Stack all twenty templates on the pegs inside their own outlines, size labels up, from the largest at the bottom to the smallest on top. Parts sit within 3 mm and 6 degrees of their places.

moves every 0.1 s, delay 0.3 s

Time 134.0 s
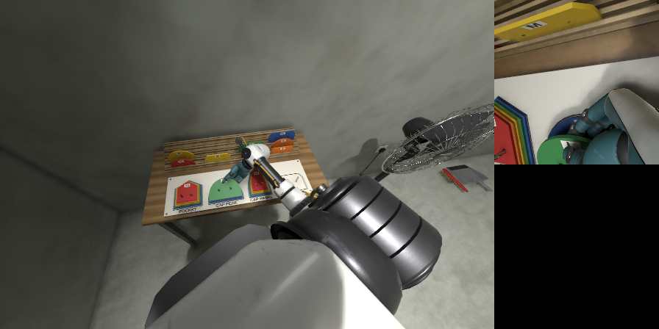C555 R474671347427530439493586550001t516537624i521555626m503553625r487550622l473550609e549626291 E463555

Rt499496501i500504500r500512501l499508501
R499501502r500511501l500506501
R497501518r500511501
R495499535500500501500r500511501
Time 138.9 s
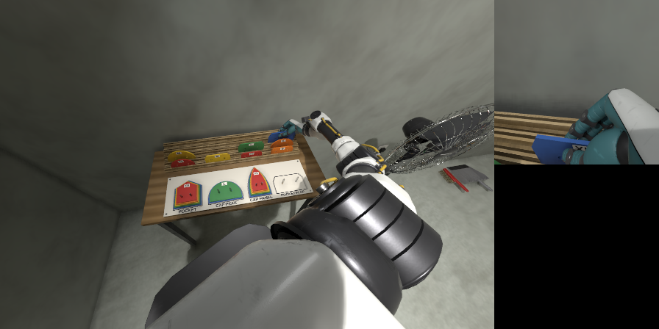C555 R545657412429570498491493599002t515536625i521553626m503553626r487554623l472555610e580595314 E463555

R499492498503497500500i498479489m501488494r501493497l501497499
R499483498508492500500l501496499
R503472501508492500500i497478489r501492496
R508463505503497500500i498477488
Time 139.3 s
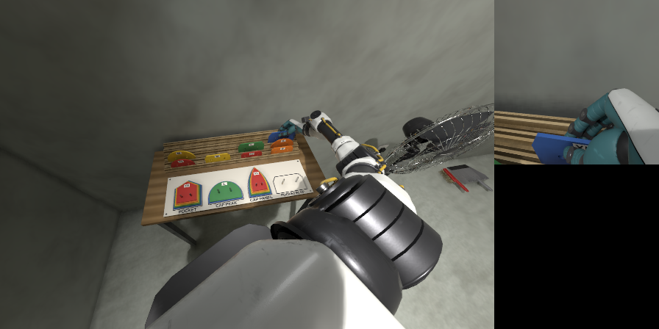C555 R545657412429570498489492599000t515539624i522553625m505553625r487553622l472554610e579594314 E463555

R515459508495502499500t505539477r501496498
R522457509488505498500
R522462505483505497500
R516472496481504496500
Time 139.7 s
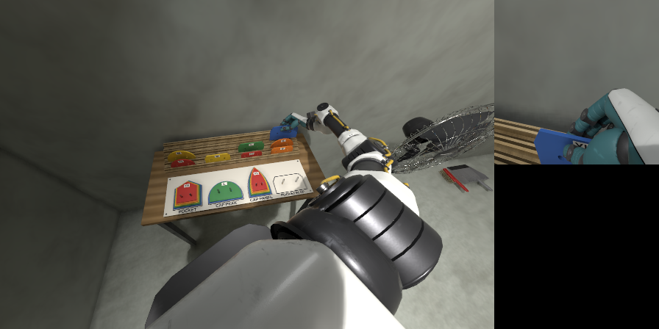C555 R548645414429571497483487598000t517540623i521554626m505552625r488550621l473550609e584588316 E463555

R507483486480502496500i497475487l500499500
R501492478480500495500
R496498472481499495500
R493503467481499495500
